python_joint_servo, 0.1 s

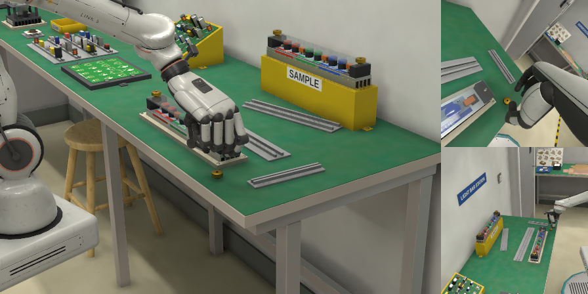R joints 21 -15 134 -60 57 70, 406 -252 52, -1 -2 -100, 17 -98 2, 18, tips 24 39 155, 24 94 156, 9 62 106, -14 57 93, -30 56 85. Torso joints 334. Base. Camera -588 -1281 688, 64 66 -39, 71 -71 -3
arm.servo_j([0.375, -0.253, 2.335, -1.047, 0.991, 1.224])
arm.gripper.move(0.018)
arm.move_thumb(0.024, 0.039, 0.155)
arm.move_index(0.024, 0.094, 0.156)
arm.move_middle(0.009, 0.062, 0.106)
arm.move_ring(-0.014, 0.057, 0.093)
arm.move_little(-0.030, 0.056, 0.085)
torso.move(0.334)
base.move(0.000, 0.000, 0.000)

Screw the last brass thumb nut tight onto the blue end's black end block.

arm.servo_j([0.414, -0.257, 2.406, -1.060, 0.832, 1.254])
arm.gripper.move(0.017)
arm.move_thumb(0.024, 0.039, 0.154)
arm.move_ring(-0.014, 0.058, 0.093)
arm.move_little(-0.030, 0.056, 0.084)
